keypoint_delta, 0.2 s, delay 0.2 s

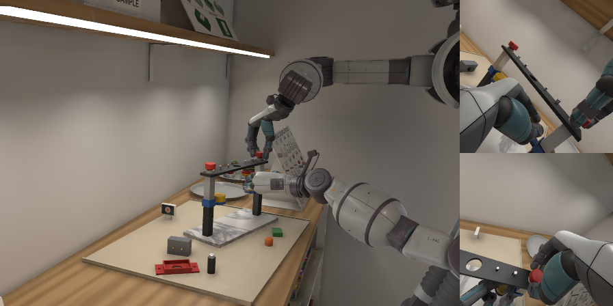R 116 271 1421, 1 100 0, -61 1 79, 26, tips 20 34 153, 34 81 154, 9 81 154. L 95 359 1379, -34 27 90, 94 1 35, 0, tips 22 -46 153, 24 -71 155, 8 -54 93. Base. Camera 1327, 1 19 98, 100 -5 0

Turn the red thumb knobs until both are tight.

R500500500508500490493500510t501494500i500507500m500506500 L500500500t499500500i501500500m500500500 B500500500
